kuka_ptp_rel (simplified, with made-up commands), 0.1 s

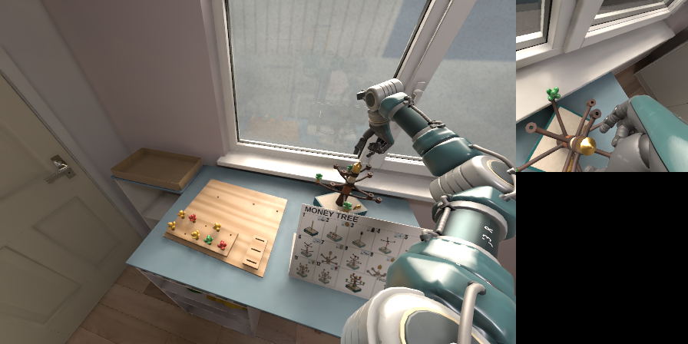R joints 88 84 -72 65 63 -103 88, 403 -676 1246, 12 28 -95, -35 -89 -30, 29, tips 15 16 124, 15 78 125, 6 43 74, -10 40 66, -21 39 59. Torso joints 885. Base. Head -30 40. Camera 126 -50 1617, 66 -38 -64, -50 -87 0

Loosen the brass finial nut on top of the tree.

PTP_REL {A1 -0.15, A2 -0.07, A3 -0.09, A4 -0.18, A5 0.16, A6 -0.23, A7 0.28}
GRIP(29.6)
